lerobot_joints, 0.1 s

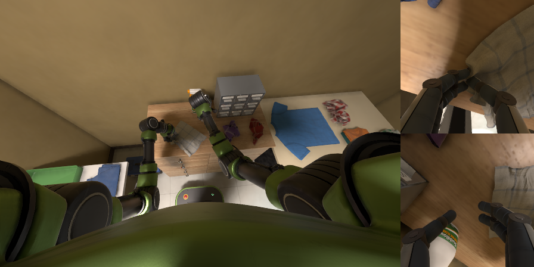R joints -22 20 87 -34 -85 -125, 603 -73 274, 0 0 -100, -80 60 0, 36, tips 0 -27 145, 12 26 146, -12 26 146. L joints 1 0 102 38 -88 111, 485 160 208, 0 0 -100, 32 -95 0, 0, tips 0 7 145, 12 -5 147, -12 -4 147. Torso joints 728. Base. Camera 97 -4 1015, 45 -4 -89, -8 -100 0
{"right_j1.pos": -22.3, "right_j2.pos": 20.1, "right_j3.pos": 87.5, "right_j4.pos": -33.7, "right_j5.pos": -85.3, "right_j6.pos": -124.8, "right_grip.pos": 28, "right_thumb_x.pos": 0.0, "right_thumb_y.pos": -26.9, "right_thumb_z.pos": 145.1, "right_index_x.pos": 11.5, "right_index_y.pos": 26.1, "right_index_z.pos": 146.4, "right_middle_x.pos": -11.5, "right_middle_y.pos": 25.8, "right_middle_z.pos": 146.4, "left_j1.pos": 0.9, "left_j2.pos": -0.1, "left_j3.pos": 102.4, "left_j4.pos": 37.7, "left_j5.pos": -88.3, "left_j6.pos": 111.2, "left_grip.pos": 0, "left_thumb_x.pos": 0.0, "left_thumb_y.pos": 7.3, "left_thumb_z.pos": 145.2, "left_index_x.pos": 11.5, "left_index_y.pos": -4.5, "left_index_z.pos": 146.5, "left_middle_x.pos": -11.5, "left_middle_y.pos": -4.4, "left_middle_z.pos": 146.7, "t1.pos": 727.9, "forward.pos": 0.0, "left.pos": 0.0, "turn_left.pos": 0.0}

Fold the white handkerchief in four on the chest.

{"right_j1.pos": -22.5, "right_j2.pos": 20.1, "right_j3.pos": 87.1, "right_j4.pos": -33.8, "right_j5.pos": -85.1, "right_j6.pos": -124.4, "right_grip.pos": 29, "right_thumb_x.pos": 0.0, "right_thumb_y.pos": -27.2, "right_thumb_z.pos": 145.2, "right_index_x.pos": 11.5, "right_index_y.pos": 26.4, "right_index_z.pos": 146.7, "right_middle_x.pos": -11.5, "right_middle_y.pos": 26.2, "right_middle_z.pos": 146.4, "left_j1.pos": 1.3, "left_j2.pos": 0.0, "left_j3.pos": 102.2, "left_j4.pos": 37.8, "left_j5.pos": -88.8, "left_j6.pos": 110.5, "left_grip.pos": 0, "left_thumb_x.pos": 0.0, "left_thumb_y.pos": -14.2, "left_thumb_z.pos": 133.1, "left_index_x.pos": 11.5, "left_index_y.pos": 11.6, "left_index_z.pos": 138.3, "left_middle_x.pos": -11.5, "left_middle_y.pos": 12.1, "left_middle_z.pos": 138.2, "t1.pos": 727.9, "forward.pos": 0.0, "left.pos": -0.2, "turn_left.pos": 0.0}
